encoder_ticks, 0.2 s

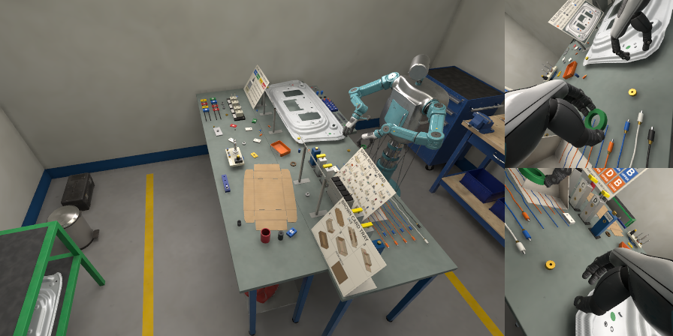R joints 58 29 -72 110 30 -78 57, 466 -53 106, -2 0 -100, 95 32 -1, 35, tips 15 22 124, 24 72 125, 6 72 125. L joints 85 56 -93 115 61 -49 34, 476 174 164, 1 -1 -100, -82 58 -1, 36, tips 15 -20 124, 24 -71 125, 6 -71 125. Torso joints 382. Base. Camera 1672 1532 1466, -18 -70 -69, -97 25 0
2707,2374,1224,3304,2389,1158,2695,35,15,22,124,24,72,125,6,72,125,3013,2682,990,3361,2737,1485,2431,36,15,-20,124,24,-71,125,6,-71,125,382,0,0,2048

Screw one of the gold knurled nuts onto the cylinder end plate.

2691,2252,1199,3194,2305,1131,2768,34,15,23,124,24,71,125,6,72,125,3047,2796,999,3391,2885,1504,2241,21,15,-25,124,24,-68,125,6,-69,124,381,0,0,2048
